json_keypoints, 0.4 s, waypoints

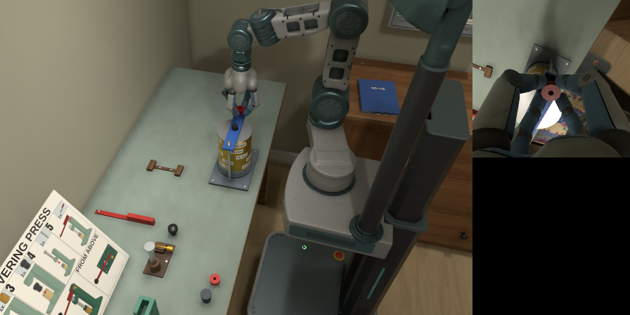R 374 -141 1006, 0 0 -100, -95 30 0, 25, tips 0 -22 158, 22 0 158, 0 22 159, -22 0 159. Base. Camera 109 864 1878, 18 -66 -73, -96 -27 0
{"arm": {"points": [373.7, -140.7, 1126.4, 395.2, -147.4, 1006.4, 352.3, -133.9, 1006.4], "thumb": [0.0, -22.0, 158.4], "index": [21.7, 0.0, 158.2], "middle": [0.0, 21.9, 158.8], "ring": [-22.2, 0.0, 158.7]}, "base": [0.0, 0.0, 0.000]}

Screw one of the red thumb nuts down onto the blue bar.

{"arm": {"points": [373.6, -140.8, 1125.5, 379.0, -153.2, 1005.5, 368.5, -128.2, 1005.5], "thumb": [0.0, -2.2, 147.3], "index": [-4.2, 0.0, 142.0], "middle": [0.0, -8.1, 140.9], "ring": [5.5, 0.0, 141.6]}}
